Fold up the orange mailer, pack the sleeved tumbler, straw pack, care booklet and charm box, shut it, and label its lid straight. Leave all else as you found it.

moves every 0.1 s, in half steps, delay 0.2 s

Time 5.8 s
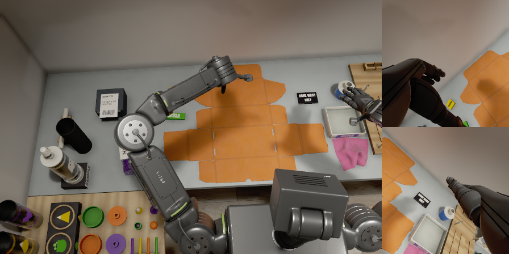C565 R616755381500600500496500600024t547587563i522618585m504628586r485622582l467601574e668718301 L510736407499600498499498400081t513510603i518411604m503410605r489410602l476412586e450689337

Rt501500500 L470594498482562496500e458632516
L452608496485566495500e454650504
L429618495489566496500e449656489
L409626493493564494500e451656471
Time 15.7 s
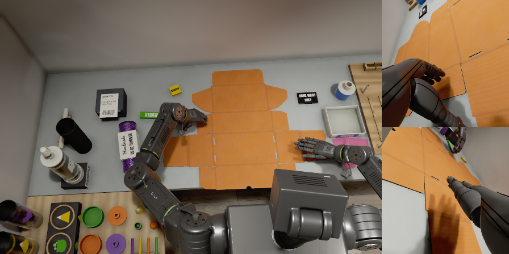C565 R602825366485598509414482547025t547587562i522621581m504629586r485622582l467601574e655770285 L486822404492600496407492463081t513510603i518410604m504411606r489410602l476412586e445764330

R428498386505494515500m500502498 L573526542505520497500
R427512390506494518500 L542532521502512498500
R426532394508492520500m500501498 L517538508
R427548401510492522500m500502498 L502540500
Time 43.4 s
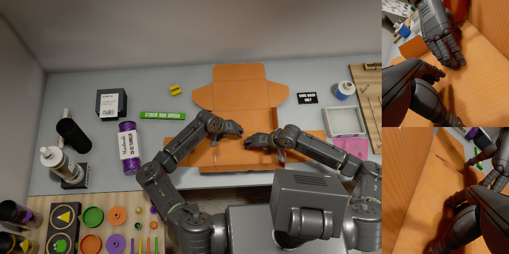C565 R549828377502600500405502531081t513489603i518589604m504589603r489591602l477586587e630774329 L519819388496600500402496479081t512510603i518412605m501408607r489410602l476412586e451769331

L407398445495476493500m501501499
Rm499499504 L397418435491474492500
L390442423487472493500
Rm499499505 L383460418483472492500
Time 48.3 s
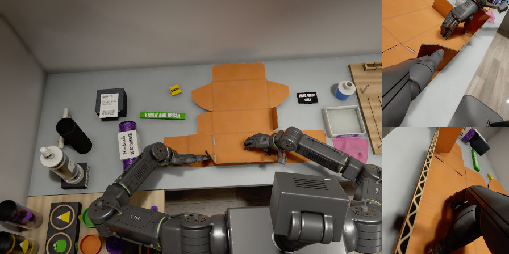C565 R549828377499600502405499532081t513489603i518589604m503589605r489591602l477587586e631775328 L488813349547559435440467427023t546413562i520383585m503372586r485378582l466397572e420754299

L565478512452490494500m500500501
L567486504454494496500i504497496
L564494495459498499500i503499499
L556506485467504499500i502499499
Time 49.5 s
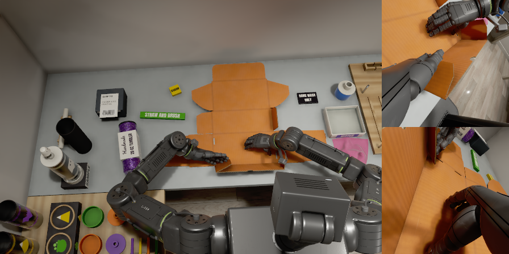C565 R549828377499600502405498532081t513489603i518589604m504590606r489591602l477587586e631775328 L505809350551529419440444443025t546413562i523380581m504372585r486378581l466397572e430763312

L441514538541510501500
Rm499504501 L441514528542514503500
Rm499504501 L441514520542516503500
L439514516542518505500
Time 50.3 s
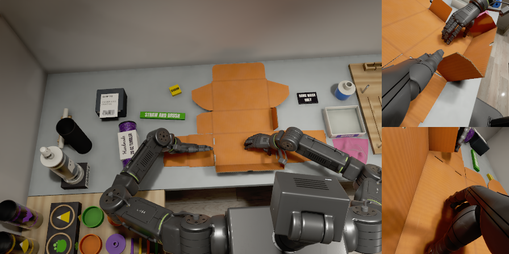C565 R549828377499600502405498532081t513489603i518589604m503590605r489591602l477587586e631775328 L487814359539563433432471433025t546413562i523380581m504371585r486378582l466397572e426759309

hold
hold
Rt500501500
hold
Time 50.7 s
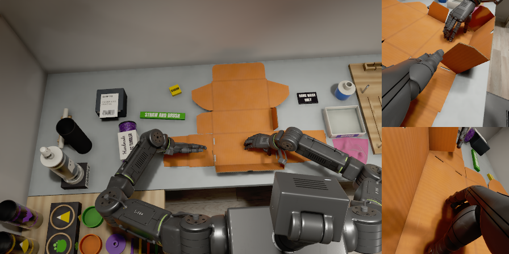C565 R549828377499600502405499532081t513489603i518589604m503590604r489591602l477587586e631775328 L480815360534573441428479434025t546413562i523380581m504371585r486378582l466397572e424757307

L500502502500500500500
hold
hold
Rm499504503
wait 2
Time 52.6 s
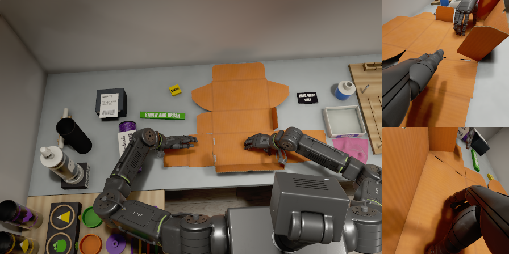C565 R549828377499600502405498532081t513490603i518589604m503590605r489591602l477587586e631775328 L469818371524590464424495435025t546413562i523380581m504371585r486378582l466397572e423756306

L480532602543520519500
L491536610542522521500
L498536616540524523500
L500538616539522521500e570522576
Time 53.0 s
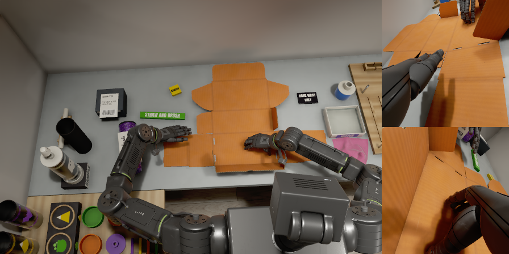C565 R549828377499600502405499532081t513490603i518589604m503590605r489591602l477587586e631775328 L463822384515598486419504441025t546413562i523380581m504371585r485378582l466397572e426759309

L503542611537522520500e575518577
L506550589527516516500
Rm498504502 L509556563
L517546536
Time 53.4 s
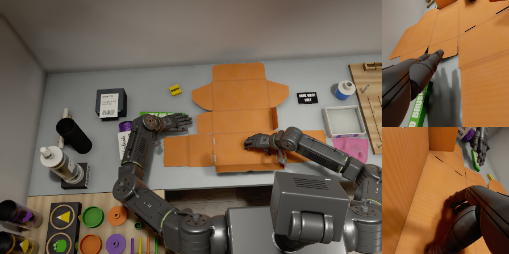C565 R549828377499600502405499532081t513490603i518589604m504590605r489591602l477587586e631775328 L462827402503600505412505452025t546413562i523380581m504371585r485378582l466397572e436764321

L523530517
R500532498 L527514508502500500500
L526508503
L520504502
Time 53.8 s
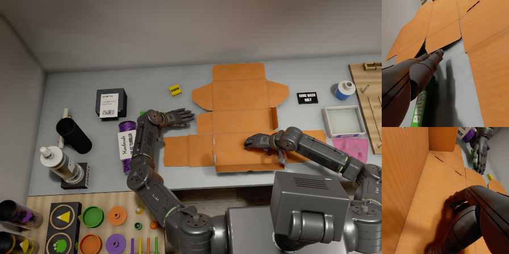C565 R549828377499600502405498532081t513490603i518589604m504590605r489591602l477587586e631775328 L464834410499599512410505457025t546413562i523380581m504371585r485378582l466397572e445766328

L512504503i500501501
Li500501501
hold
hold
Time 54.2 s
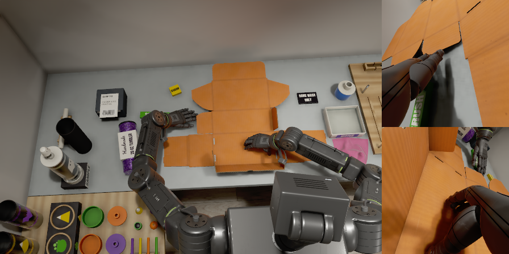C565 R549828377499600502405498532081t513490603i518589604m503590605r489591602l477587586e631775328 L467834410499599513410505456025t546413562i522381582m504371585r485378582l466397572e446767328

Li501499500
Rm499505502
Li501499499
L499504504i501498498
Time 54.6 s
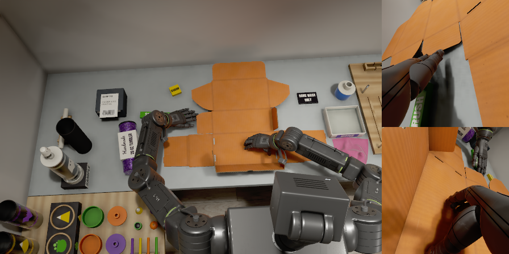C565 R549828377499600502405498532081t513490603i518589604m503590605r489591602l477587586e631775328 L468834410499599513410505456025t546413562i522381583m504371585r485378582l466397572e446767328

L497506505
L498508508i501498497
Li501500500
Li500499499
Li500498498
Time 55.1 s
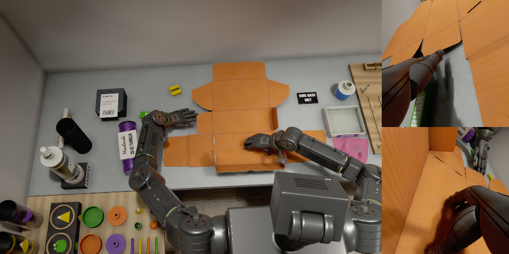C565 R549828377499600502405498532081t513490603i518589604m503590605r489591602l477587586e631775328 L468835410499599513410505456025t546413562i523379582m504371585r485378582l466397572e446767329

Rm498505501
Li500501500m500500499
L498502502
Li500499499m500501500
L500496500i499500500
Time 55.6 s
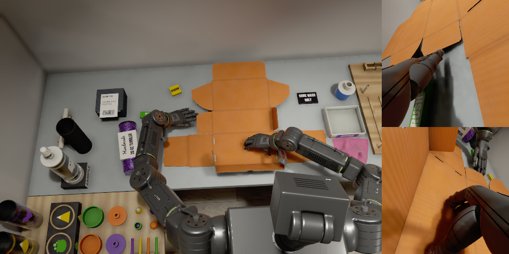C565 R549828377499600502405498532081t513490603i518589604m503590605r489591602l477587586e631775328 L468835410499599513410505456026t546413562i523379581m504371585r485378582l466397572e447767329

Rm499505502 L504482499i499500500m500500501
L509470494i500500499m500500501
L517462489498500500500i500499498
L523460480495498497500
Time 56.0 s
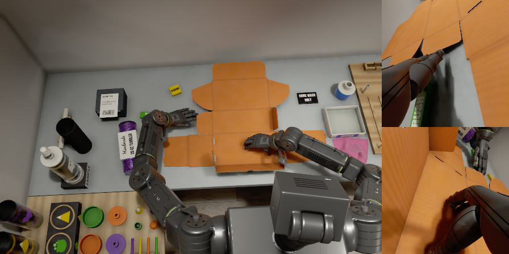C565 R549828377499600502405499532081t513490603i518589604m503590605r489591602l477587586e631775328 L468834410499599513410505456024t546413562i522381583m504371585r485378582l466397572e446767328

L525458469491496494500i501498498
L526458456487496493500
L529460449485496493500
L535464452485498493500e464480476
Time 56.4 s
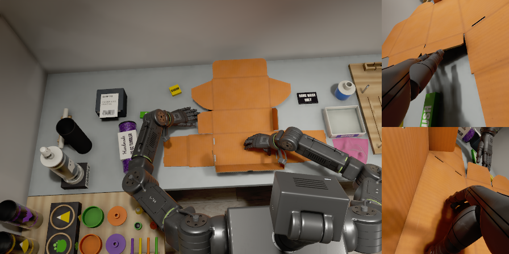C565 R549828377499600502405499532081t513490603i518589604m503589605r489591602l477587586e631775328 L471828407500599511411505455024t546413562i521381582m504371586r485378582l466397572e441765325

Rm498506502 L545470463487500495500i502499500
L554476479489504502500
L561484493490508508500i503499499
Rm499506502 L565492504491510514500
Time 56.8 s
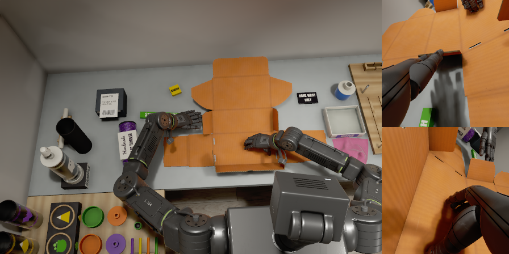C565 R549828377499600502405499532081t513490603i518589604m503590605r489591602l477587586e631775328 L476822400503600504412505453025t546413562i521380582m504371586r485378582l466397572e435762321

L563502511490508518500
L560514517492506519500m501499499
L555528520492504517500i499500500m503498498
L547540518493504515500
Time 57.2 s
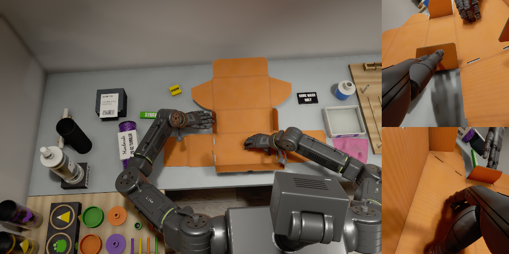C565 R549828377499600502405498532081t513490603i518589604m503589605r489591602l477587586e631775328 L485819399497600499410497456025t546413562i524379581m501373587r485378582l466397572e438761325

L539550517m503499498
L530550515496502507500m502499498
hold
L502512502m501500500
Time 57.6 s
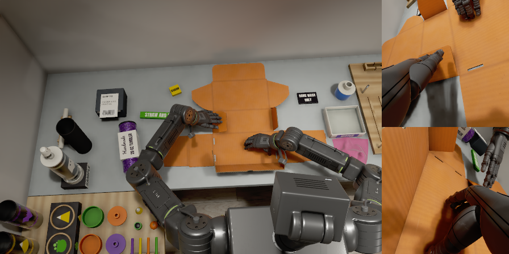C565 R549828377499600502405498532081t513490603i518589604m503590605r489591602l477587586e631775328 L493824401489599495410488458025t546413562i523379581m503371586r485378582l466397572e445763331

L484478490501502496500m501500500
L472450480504504493500
Rm498506501 L463432474504506491500
L462424469504508489500m500500501
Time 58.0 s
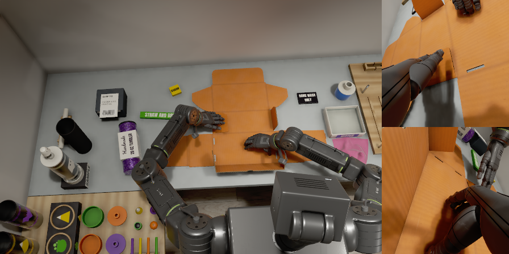C565 R549828377499600502405498532081t513490603i518589604m504590605r489591602l477587586e631775328 L495828402487599495410486459026t546413562i523379581m504370584r485378582l466397572e448764332

L461420463503510488500m500501501
L462420457503512486500m499501501e435462458
L463418453503516486500m499501501
L470430459503514488500
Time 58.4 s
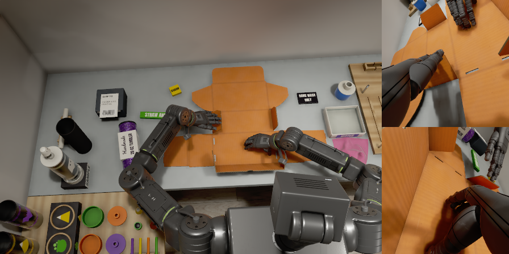C565 R549828377499600502405498532081t513490603i518589604m503590605r489591602l477587586e631775328 L490816397493600498408493462026t546413562i523379581m505370585r485378582l466397572e438760326

L479452473
Rm499505501 L488478487499506496500
hold
hold
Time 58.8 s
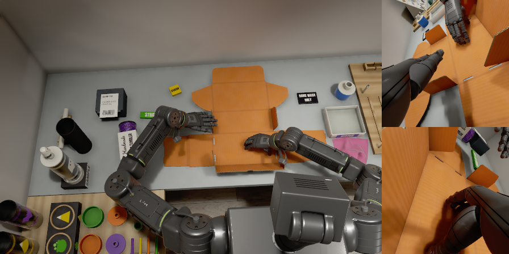C565 R549828377499600502405498532081t513490603i518589604m503590605r489591602l477587586e631775328 L485804390499600501405499469025t546413562i523379581m504371586r485378582l466397572e430755320

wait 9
Rm499504501
hold
hold
hold
hold
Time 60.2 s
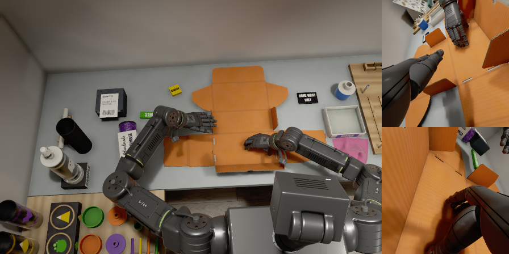C565 R549828377499600502405499532081t513489603i518589604m503590604r489591602l477587586e631775328 L485803389500600500405500470025t546413562i523379581m504371586r485378582l466397572e429754319

Rm498504503
hold
hold
hold
Rm499505502
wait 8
Ll500498498
Lt506504502i499503504m500501501
Lt519523514i498511511m500508508r500503504l500500499
Lt515548529i496518516m500520514r502510510l502504505
Lt490569538i496523517m500528515r503523517l506509510
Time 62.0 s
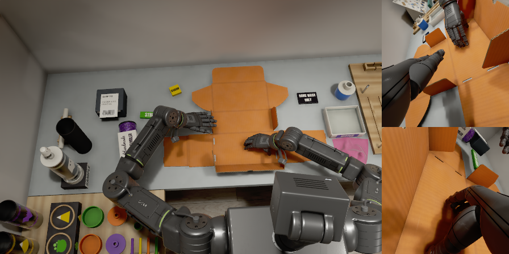C565 R549828377499600502405498532081t513489603i518589604m503590605r489591602l477587586e631775328 L485803389500600500405500470026t550415564i522381583m504372587r485378582l466396571e429754319

Lt452576528m500528511r503525515l508511511
Lt456551513i499514507m500519505r502516508l507511510
Lt468528500r501511504
Lt488512497l502504503
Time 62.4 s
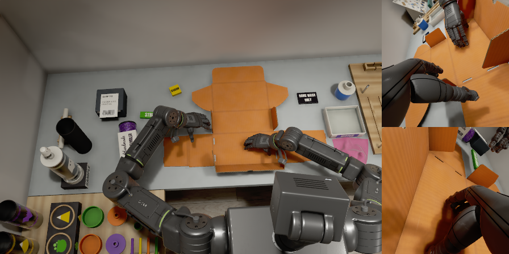C565 R549828377499600502405498532081t513489603i518589604m503590605r489591602l477587586e631775328 L485803389500600500405500470076t535492606i518405602m504404604r489403600l473406581e429754319

Lt493505499
Rm500505502 Lt497500500i500503501m499502501l501501501
L513502517506506501500t498491501i500508501m499506500r500505500l501504502
L535500538516514501500t500494501i500508501m500506500
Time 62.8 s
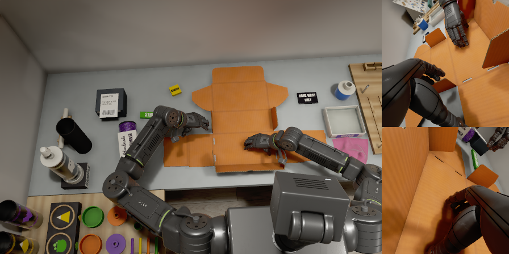C565 R549828377499600502405498532081t513489603i518589604m503590605r489591602l477587586e631775328 L485803389500600500405500470081t513510603i518411604m504410605r489410602l476412585e429754319

L557500559526522503500t500496501i500506500m500505500r500505500
L570498572534526505500i500505500m500506500r500505500
L572504575533526507500i500505500r500505500
L567514571531526507500t500499499i500506500m500505500r500505500l500502501
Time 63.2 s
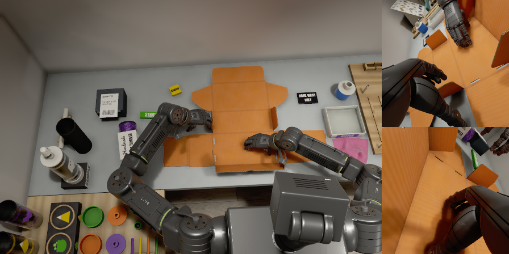C565 R549828377499600502405499532081t513489603i518589604m504590605r489591602l477587586e631775328 L490803395499600509403501477073t513504605i518420605m503417605r489416602l477415587e432756323

L551526560525520505500t500498499i500505500m500505500r500505500l500507503
Rm499504502 L536536544518514502500t500497499i500505500m500505500r500505500l500511504
L518544530t500495500i500505500m500505500r500505500l500514503
L508548520t500494500i500505500m500505500r500505500
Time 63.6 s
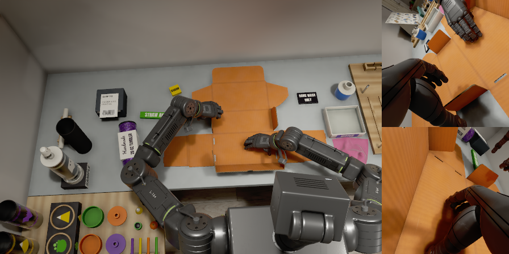C565 R549828377499600502405498532081t513489603i518589604m504590605r489591602l477587586e631775328 L500804406497597524401500490064t513502604i518427605m503423605r489422602l477420589e441758331

L503552515t500494500i500505500m500505500r500505500l500507500
L501552513t500495500i500505500m500505500r500505500l500506500
Rm498504502 L501552513t500495500i500505500m500505500r500505500l500506500
L499552514t500495500i500505500m500505500r500505500l500506500
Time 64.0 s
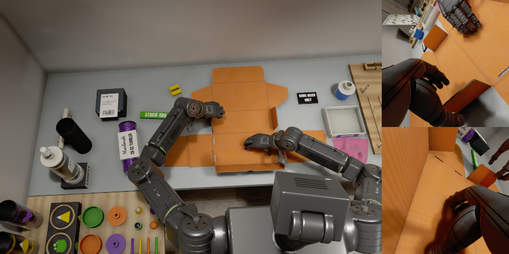C565 R549828377499600502405498532081t513489603i518589604m504590605r489591602l477587586e631775328 L502811409498596527400500492051t513495604i518433605m503430605r489429602l477433591e446761333

L498544510t500495500i500505500m500505500r500505500l500506500
L498528508t500495500i500505500m500505500r500505500l500505500
Lt500495500i500505500m500505500r500505500l500505500
Lt500495500i500505500m500505500r500505500l500505500
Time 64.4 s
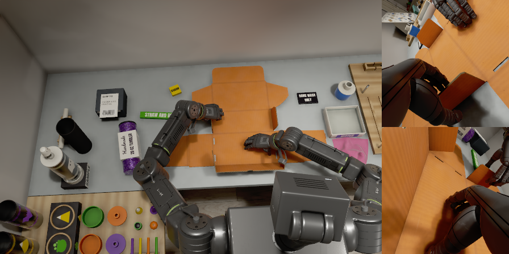C565 R549828377499600502405498532081t513489603i518589604m503590605r489591602l477587586e631775328 L502819410498596527400500492039t513489604i518439605m503436605r489435602l477441591e450764333

Rm499504503 Lt500495500i500505500m500505500r500505500l500505500
Lt500495500i500505500m500505500r500505500l500505500
Lt500495500i500505500m500505500r500505500l501505500
Lt500495500i500505500m500505500r500505500l501505500
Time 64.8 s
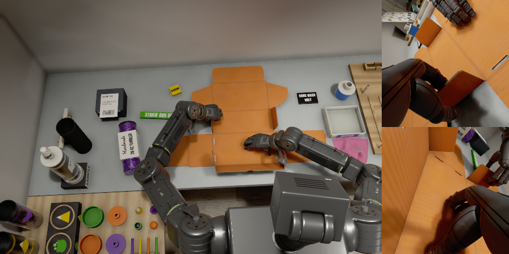C565 R549828377499600502405498532081t513489603i518589604m503590605r489591602l477587586e631775328 L502819410498596528400500492027t513483604i518446605m503442605r489441602l476447591e450765333

Rm498504501 Lt500495500i500505500m500505500r500505500l500505500
Lt500495500i500505500m500505500r500505500l500504500
Lt500495500i500505500m500505500r500505500l500504500
Lt499495500i500506500m500505500r500505500
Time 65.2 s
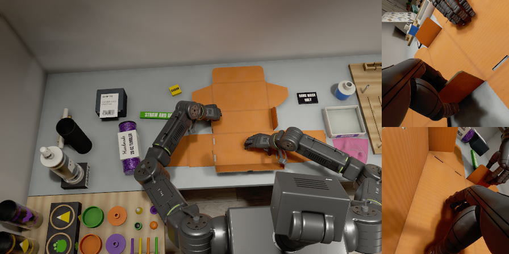C565 R549828377499600502405498532081t513489603i518589604m503590606r489591602l477587586e631775328 L502819410498596528400500492015t513478604i518452605m503448605r489448602l477453592e450765333

Lt499495500m500505500r500505500
Lt500495500m500505500r500505500
Lt500495500m500504500r500505500
Lt501494498i500505498m500501499r500506500l500503500
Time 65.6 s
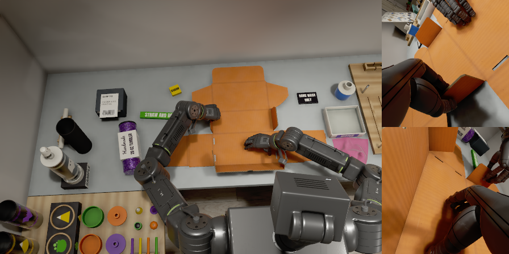C565 R549828377499600502405498532081t513490603i518589604m503590605r489591602l477587586e631775328 L502819410498596528400500492004t512472605i518457606m503455605r489454602l477456592e450765333

Lt502485494i499510496m500502498r500506500l500504500
Lt503476489i498515493m500505496r501504498
L497504503500500500500t503474488i498515493r501506497
Rm499504501 Lm501505498
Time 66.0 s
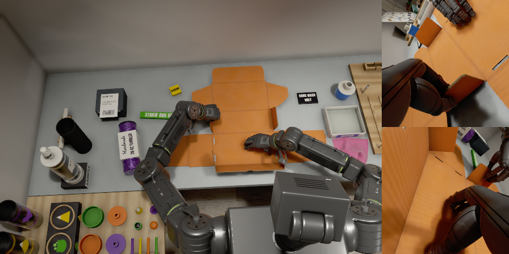C565 R549828377499600502405498532081t513489603i518589604m503590605r489591602l477587586e631775328 L502819411498596528400500492000t513470604i518459605m503457604r489458603l476459592e450765333

Lm501504499r501505498
hold
Ll501501500
hold
hold
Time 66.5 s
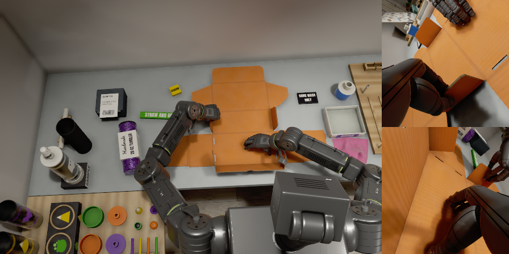C565 R549828377499600502405498532081t513489603i518589604m503590605r489591602l477587586e631775328 L502819411498596528400500492000t512469604i517459605m504458604r489459603l476460592e450765333

Rm499503502
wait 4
L497492487
L498480473e466488485
Rt500501500 L499474457
Rt500502500m498503503 L499476449
L500482441
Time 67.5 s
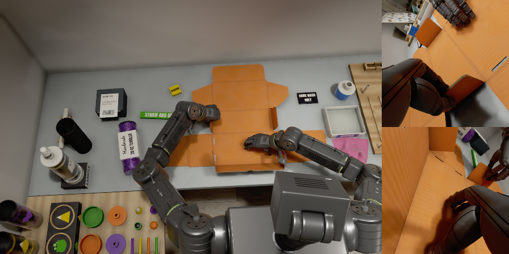C565 R549828377499600502405498532081t513489603i518589604m504590605r489591602l477587586e631775328 L502818409498596528400500492000t512470604i517459605m504458604r489459603l477460592e449764332

Rt500503500 L499490436i499512494m500503498r501506497l499501499
Rt500500501 L500500434
Rt500499501m497503502 L500510434t508473488i499510495m500502499l498502499
Rt500498500 L501520437
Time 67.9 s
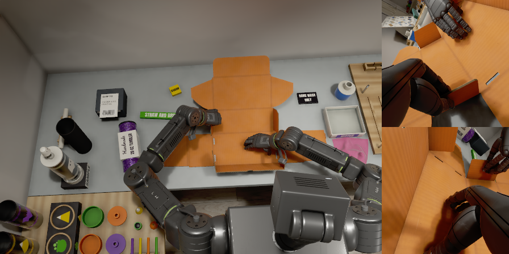C565 R549828377499600502405498532081t513492603i518589604m504590605r489591602l477587586e631775328 L503814402498596529400500492000t509470604i517461604m504459604r489459603l477459592e442763328

Rt500498499 L501530439
Rt500497499m497501502 L501538449t511473487l498502500
L498542463
L496536479t512473487
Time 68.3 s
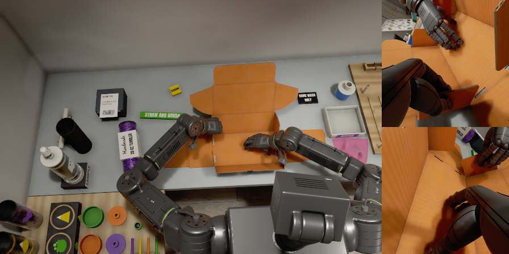C565 R549828377499600502405498532081t512491604i518589604m504591605r489591602l477587586e631775328 L504815392498595530400500492000t507470604i518461604m503459604r488459602l476459592e437763322

Lt512475488i498513494l498503499
Rm498499503
Rt500501500
Lt509476489i497515493l497502499
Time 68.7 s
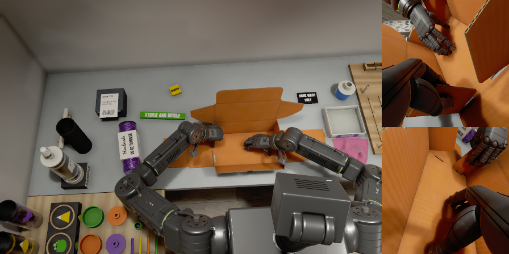C565 R549828376499600502405498532081t512489603i518589604m503592605r489591602l477587586e631775328 L504818387498596529400500492000t510468603i518458605m503458604r488459602l476459592e436764320

Rt501501500m498498503 L493516503
hold
Rm498497503
hold
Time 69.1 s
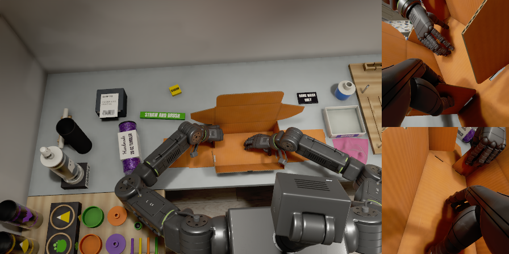C565 R549828376499600502405498532081t513489603i518589604m503592605r489591602l477587586e631775328 L504818387498596529400500492000t511468604i517458605m503458604r488459602l476459592e436764320

hold
Rm498496503
hold
Rm499496503
Rm499496503
Rm499495503
hold
hold
Rt499500500
Rm499495504 Lt510476489r502506497l497502499
hold
Rm499494504
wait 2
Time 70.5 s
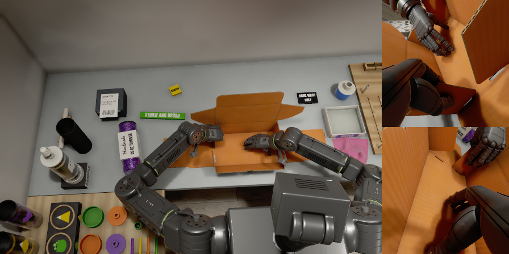C565 R549828377499600502405498532081t512489603i518589604m503591605r489591602l477587586e630775328 L504818387498596529400500492000t511468604i517458605m503458604r489459602l476458591e436764320

hold
hold
Rm499494504
Rm499493504
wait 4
Rm500493503
hold
R502516500 Lt510473486i499518491m500504498
R502484500 Lt510472486m500505498r502506497
R500454500m500492504 Lt510472485
R498424502494498491500e506466530 Lm501504498
R496402501m500499500 Lt505471485i498519491m501506497r501503499l502501500
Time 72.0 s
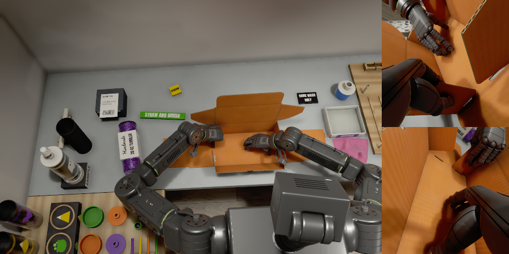C565 R549828376500600501405500532081t512489603i518589604m503591605r489591602l477587586e630775328 L504818387498596529400500492000t512468604i517458605m503458604r489459602l476458591e436764319

R497394497m500505497
R494406478500498500500m500506497
R493430445501498504500
R490454414502498509500
